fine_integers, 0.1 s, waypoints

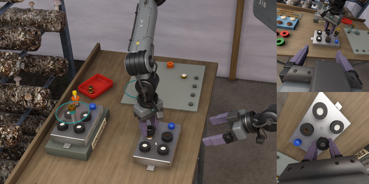R 430 -162 74, 0 1 -100, 96 27 0, 39. L 277 11 162, 66 -56 -50, -64 -77 0, 94. Base. Camera 798 893 1111, -24 -75 -61, -94 33 -5
42988,-16193,7414,-18911,-25021,-65,3864,27740,1125,16177,23115,-8391,13332,9400,0,0,0

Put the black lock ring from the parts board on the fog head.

42921,-16382,6214,-18996,-24966,-73,2864,27693,1101,16247,23116,-8391,13331,9400,17,-22,7
